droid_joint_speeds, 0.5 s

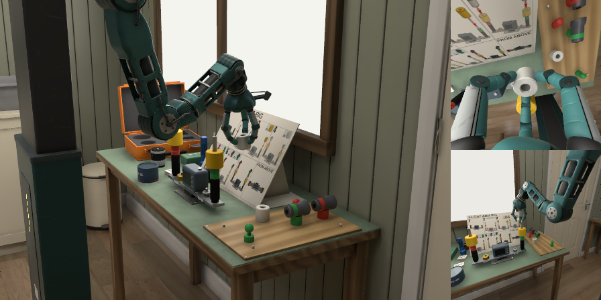R joints -9 10 115 21 -87 145, 477 96 219, 11 -4 -99, -67 -74 -5, 35, tips 0 -27 152, 22 13 152, -22 13 152. Torso joints 767. Base. Camera -346 -1297 635, 46 85 -27, 88 -48 0

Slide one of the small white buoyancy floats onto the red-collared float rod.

[-0.54, 0.21, -0.05, -0.14, -0.10, 0.29, 0.86, 0.000, 0.000, 0.000, 0.000, 0.000, 0.000, 0.000, 0.000, 0.000, 0.000, 0.000, 0.000, 0.000]
